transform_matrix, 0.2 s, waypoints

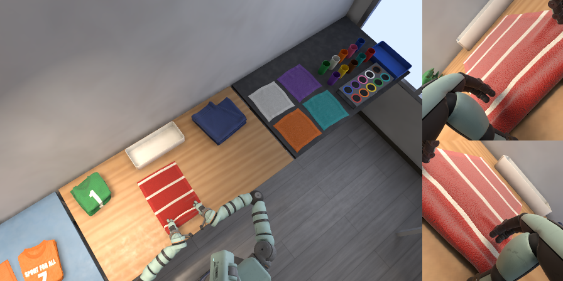R 565 -101 806, 8 3 -100, 100 1 8, 65, tips 13 0 105, 18 78 106, 3 79 105. L 573 77 807, 7 -4 -100, -99 10 -8, 66, tips 13 0 105, 18 -79 105, 3 -78 105. Base. Camera 318 119 2662, 28 -28 -92, -61 -79 5
right matrix: -0.015 0.997 0.082 0.565 1.000 0.013 0.026 -0.101 0.025 0.082 -0.996 0.806; gripper: 0.065; thumb: 0.013 0.000 0.105; index: 0.018 0.078 0.106; middle: 0.003 0.079 0.105
left matrix: -0.103 -0.992 0.074 0.573 -0.994 0.100 -0.040 0.077 0.032 -0.077 -0.997 0.807; gripper: 0.066; thumb: 0.013 0.000 0.105; index: 0.018 -0.079 0.105; middle: 0.003 -0.078 0.105
base: 0.000 0.000 0.000

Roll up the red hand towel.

right matrix: -0.016 0.993 0.116 0.567 1.000 0.013 0.025 -0.102 0.023 0.117 -0.993 0.810
left matrix: -0.103 -0.989 0.103 0.576 -0.994 0.099 -0.045 0.078 0.035 -0.107 -0.994 0.811; middle: 0.003 -0.079 0.105
